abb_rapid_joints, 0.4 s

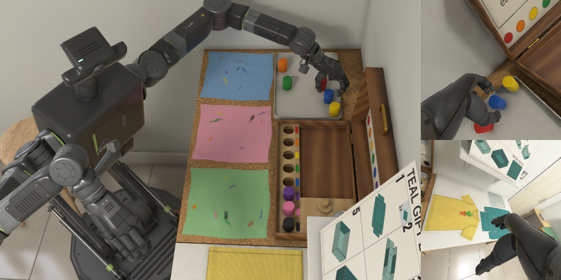R joints 135 56 -81 104 -89 98 -132, 476 -255 362, 0 0 -100, 100 0 0, 96, tips 15 -12 123, 21 106 124, 4 106 125, -13 107 122, -28 104 102. L joints 60 93 -57 83 79 -48 23, 462 655 56, -1 0 -100, -90 -44 0, 50, tips 15 -15 124, 24 -79 125, 6 -79 125, -10 -40 66, -21 -39 60. Torso joints 170. Base. Camera 1087 -566 1433, -46 45 -77, 77 64 -8
T_ROB_R: MoveAbsJ [135.3,55.8,-80.5,104.3,-89.2,97.8,-131.5], vmax, fine, tool0;
T_ROB_R: g_MoveTo 96.0;
T_ROB_R: Set_thumb [14.9,-12.0,123.1];
T_ROB_R: Set_index [21.1,105.6,124.2];
T_ROB_R: Set_middle [3.9,106.3,125.3];
T_ROB_R: Set_ring [-12.6,106.7,121.6];
T_ROB_R: Set_little [-28.1,104.3,102.2];
T_ROB_L: MoveAbsJ [60.4,93.0,-57.1,83.1,79.2,-48.4,22.5], vmax, fine, tool0;
T_ROB_L: g_MoveTo 49.7;
T_ROB_L: Set_thumb [14.6,-14.6,124.3];
T_ROB_L: Set_index [24.0,-79.1,125.2];
T_ROB_L: Set_middle [6.4,-79.5,124.9];
T_ROB_L: Set_ring [-9.7,-40.3,66.3];
T_ROB_L: Set_little [-21.1,-38.7,59.8];
Set_torso [169.6];
Set_base [0.0,0.0,0.0];

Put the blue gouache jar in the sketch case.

T_ROB_L: MoveAbsJ [59.5,92.8,-57.9,82.8,79.1,-46.5,23.0], vmax, fine, tool0;
T_ROB_L: g_MoveTo 50.1;
T_ROB_L: Set_thumb [14.7,-14.7,124.3];
T_ROB_L: Set_index [24.0,-78.8,125.2];
T_ROB_L: Set_middle [6.4,-79.0,124.9];
T_ROB_L: Set_little [-20.9,-38.7,59.9];
Set_base [0.0,-0.1,0.0];
